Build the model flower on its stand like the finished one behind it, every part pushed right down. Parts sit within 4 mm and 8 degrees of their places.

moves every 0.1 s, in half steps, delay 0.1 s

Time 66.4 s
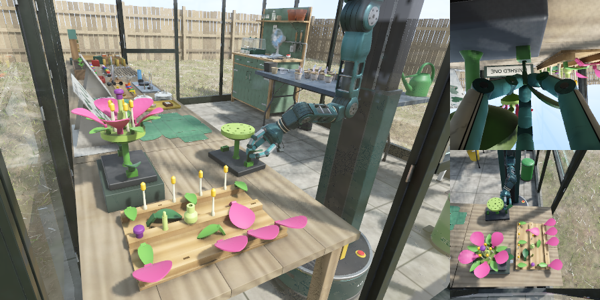C524 R527609483428553456519454413002t500491651i509505652m492504651e628573531

R498514499501500496500t502515492i481482484m512498495
Rt502514492i481482484m512498495
Rt502514492i481482484m512498495
Rt502514492i481482484m512498495
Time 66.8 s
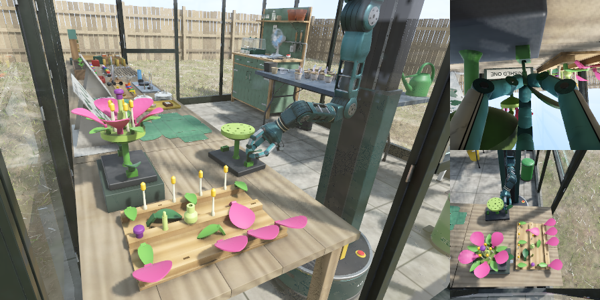C524 R527609483429555456518454413002t500491651i509505651m493504650e625573530

Rt502514492i481482484m511498495
R500512500t502514492i481482484m511498495
R500508500501498498500t502514492i481482484m511498495
R500506500501496498500t502514492i481482484m511498496
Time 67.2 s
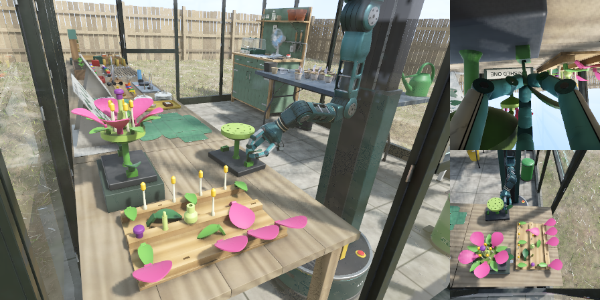C524 R527609483429555456518454413002t500491651i509505651m493504650e625573530

R501506498503494499500t502514492i481482484m511498496
Rt502514492i481482484m511499496
R500508500501498498500t502514492i481482484m511499496
R500510500t502514491i481481483m511499495
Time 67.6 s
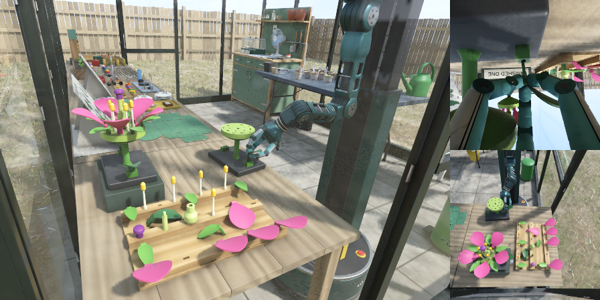C524 R527609483430555455521455413002t500491651i509505651m493504651e626573530

R500512500t502514492i481481484m511499496
R500514500t502514492i481481484m511499496
R500514500t502514492i481481484m510499496
Rt502514492i481481483m511499495
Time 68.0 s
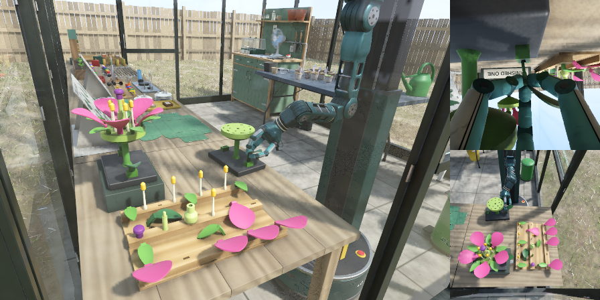C524 R527609483430554454521454414002t500491651i509505651m493504651e626573530

Rt502514492i481481483m511499495
Rt502514492i481481484m510499496
R500510500t502514492i481481483m510499496
R500504500t502514492i481481483m510499496
R502498501496500499500t502514492i481481483m510499496
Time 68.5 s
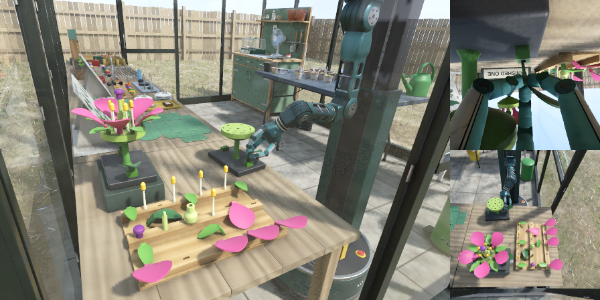C524 R527609483430555454521454414002t500491651i509505651m493504651e626573530

R506498506487500502500t502514492i481481483m510500496
R507498509483500505500t502514492i483481484m508501497
R505498508488500504500t501510495i487485490m505502499
R503498503t501510494i487485489m505502498
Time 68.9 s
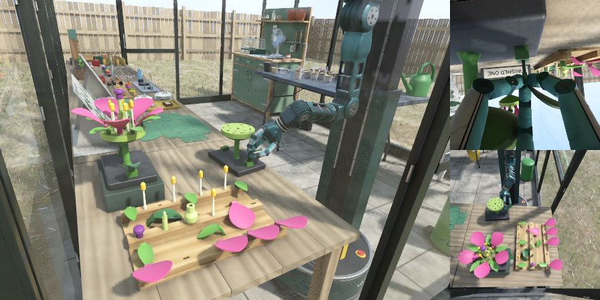C524 R528609484430551450522449417002t500491651i509505651m493504651e629573531

Rt501510495i486485489m505501499
Rt501510494i483484486m506501498
Rt501510494i483484486m506501498
Rt501510494i484484486m506501498
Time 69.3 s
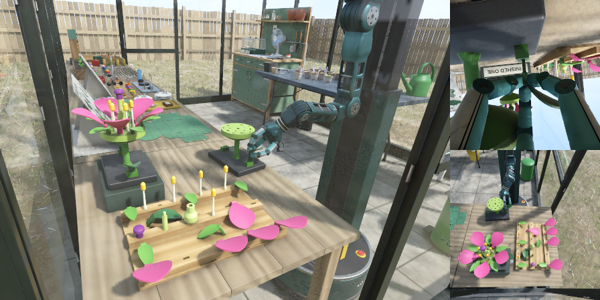C524 R528608484429549449522447418003t500491651i509505652m492504651e630572532

R498502499499502508500t501510494i484484487m505501498
R497504497498504516500t501510494i484484487m505501498
R499504497497504514500t501510494i485484487m505501498
R501504498t501510494i485484487m505501498
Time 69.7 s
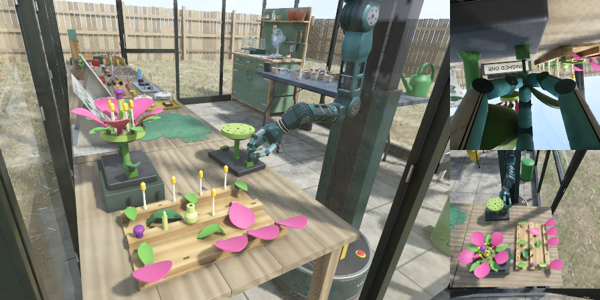C524 R527609484426545450524448418003t500490651i509505652m492504651e631572532

R504504501t501510494i484484487m505501498
R507504505t501510495i484484487m505501499
R503502503504500495500t501510495i484484487m505501499
R498502499509500488500t501510495i484484487m506501499
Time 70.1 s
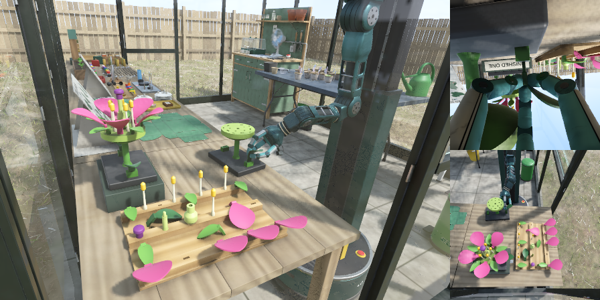C524 R528609484424542450524448418003t500490651i509505652m492504651e632572533

R495504496510500484500t501511494i484484487m506501498
R495506496509500486500t501511494i483484486m507500497
R497508497506500489500t501513493i482483485m509499496
R498510499t502514492i480482483m511498495
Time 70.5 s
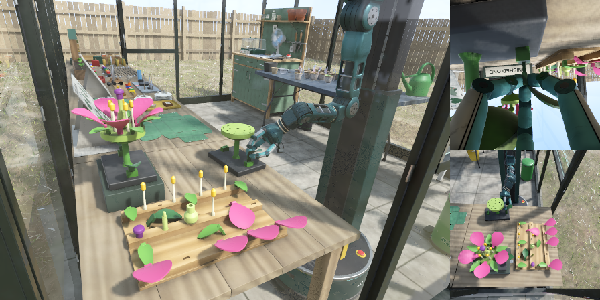C524 R527609483427550453521450416003t500490651i509505652m492504651e628573531

Rt502515491i480481482m512497494
Rt502515491i481482484m512498494
Rt502515492i481482484m512498495
Rt502514492i481482484m512498495
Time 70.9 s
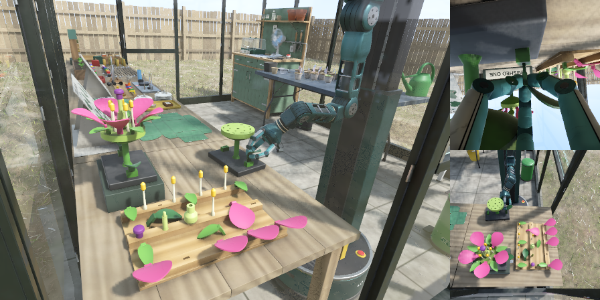C524 R527610483429553453519451415002t500491651i509505651m493504651e627573530

Rt502516490i477480479m513497493
R500512500t502520487i472477473m519493489
R500518500t502521486i471477472m520493488
R500524500t502521486i473478474m520493488
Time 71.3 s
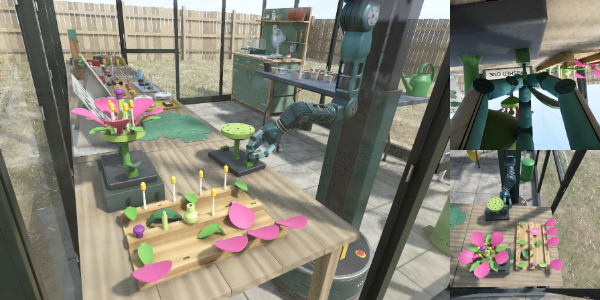C524 R527610483429553453519451415001t500491651i509505651m493504651e627573530

R500528500503500499500t502520487i474478476m519493488
R498532499t502520487i474478475m519493488
R499532497t502520487i474478475m519493488
R498530499t500519488i473484479m525486480
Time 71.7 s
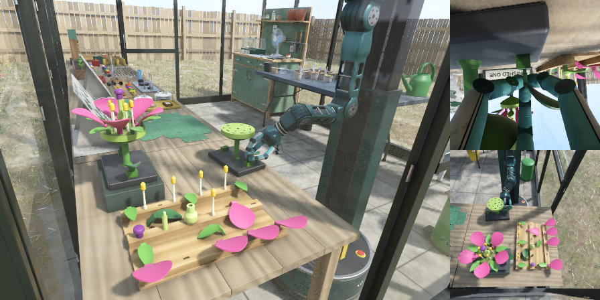C524 R526612483428552453520451415001t500492650i509505651m493504650e627573530

hold
R500514500
R504504501
R504502501
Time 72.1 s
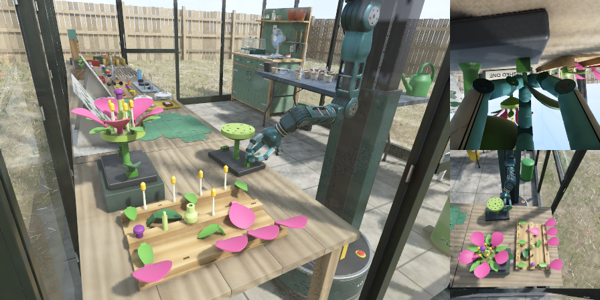C524 R527613483428552453520451415001t500492650i509505651m493504650e627573530

R504502501
hold
hold
R501502503t500512493i482490488m515491489
